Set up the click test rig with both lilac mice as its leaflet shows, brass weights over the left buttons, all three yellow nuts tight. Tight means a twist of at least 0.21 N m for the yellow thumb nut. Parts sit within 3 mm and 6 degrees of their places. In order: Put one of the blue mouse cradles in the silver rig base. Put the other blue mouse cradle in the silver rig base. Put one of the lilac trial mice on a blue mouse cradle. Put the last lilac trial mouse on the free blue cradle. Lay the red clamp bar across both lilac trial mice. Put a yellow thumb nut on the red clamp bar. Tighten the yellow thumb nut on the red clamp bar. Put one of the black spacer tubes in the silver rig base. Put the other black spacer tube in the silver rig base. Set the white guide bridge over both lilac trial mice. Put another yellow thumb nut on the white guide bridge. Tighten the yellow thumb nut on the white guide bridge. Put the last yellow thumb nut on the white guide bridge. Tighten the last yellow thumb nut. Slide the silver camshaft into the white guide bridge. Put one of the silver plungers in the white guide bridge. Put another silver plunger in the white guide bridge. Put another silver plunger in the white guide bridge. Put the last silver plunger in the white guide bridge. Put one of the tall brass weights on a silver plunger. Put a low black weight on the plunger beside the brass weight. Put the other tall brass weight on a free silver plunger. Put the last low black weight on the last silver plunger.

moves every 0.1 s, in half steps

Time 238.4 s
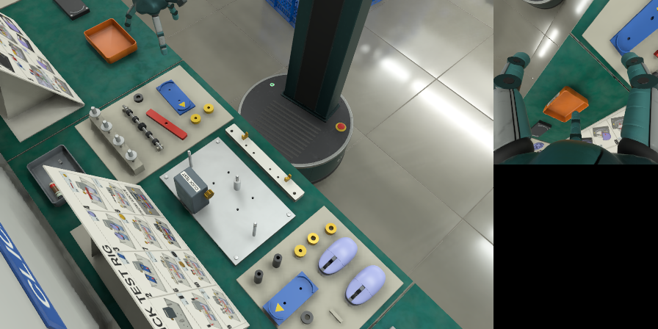C560 R437736496500600500438500422148t500416653i573542653m427542653e485660504

hold
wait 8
R499500498
R495504491499508507500t500506500i495497500m505497500
R491508480496518514500t500512500i490494500m510494500
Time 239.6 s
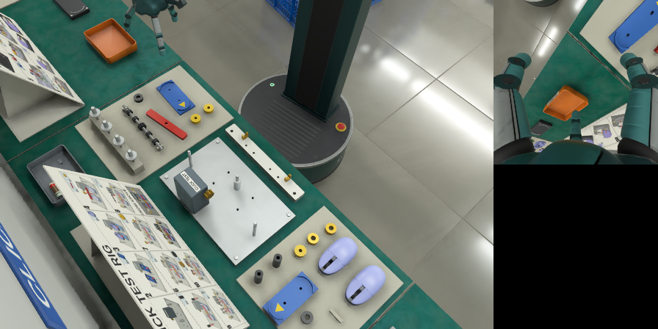C560 R436737495496600500435497424143t500420653i569540653m431540653e486660504

R490512469495528521500t500511500i490494500m510494500
R487512459494536526500t500509500i491495500m509495500
R489512456490546528500t500506500i491495500m509495500
R493510454488552527500t500505500i491495500m509495500
